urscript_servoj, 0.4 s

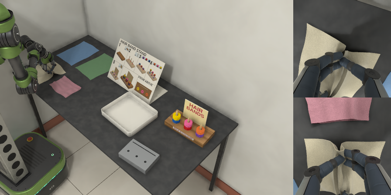R joints -41 1 99 -31 -75 -128, 439 26 825, -1 0 -100, -99 16 1, 0, tips 0 -3 141, 12 9 145, -12 8 145. L joints -12 -9 109 -9 -62 -166, 468 154 825, -1 0 -100, 100 1 -1, 0, tips 0 3 141, 12 -7 144, -12 -7 144. Torso joints 658. Base. Camera -586 -1556 2214, 59 42 -69, 58 -82 0
servoj([-0.7242, 0.0171, 1.7311, -0.5346, -1.3071, -2.2321]) # right
rq_move(255) # right
set_thumb([0.000, -0.003, 0.141]) # right
set_index([0.012, 0.009, 0.145]) # right
set_middle([-0.012, 0.008, 0.145]) # right
servoj([-0.2094, -0.1494, 1.9042, -0.1574, -1.0806, -2.8929]) # left
rq_move(255) # left
set_thumb([0.000, 0.003, 0.141]) # left
set_index([0.012, -0.007, 0.144]) # left
set_middle([-0.012, -0.007, 0.144]) # left
set_torso([0.658])
set_base([0.000, 0.000, 0.0000])

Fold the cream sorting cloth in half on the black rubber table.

servoj([-0.7413, -0.0123, 1.9360, -0.5121, -1.4393, -2.3493]) # right
set_thumb([0.000, 0.008, 0.135]) # right
set_index([0.012, -0.003, 0.140]) # right
set_middle([-0.012, -0.004, 0.140]) # right
servoj([-0.2610, -0.1782, 2.1043, -0.2142, -1.2623, -2.8260]) # left
set_thumb([0.000, -0.008, 0.136]) # left
set_index([0.012, 0.004, 0.140]) # left
set_middle([-0.012, 0.004, 0.139]) # left
set_base([0.000, 0.000, 0.0001])
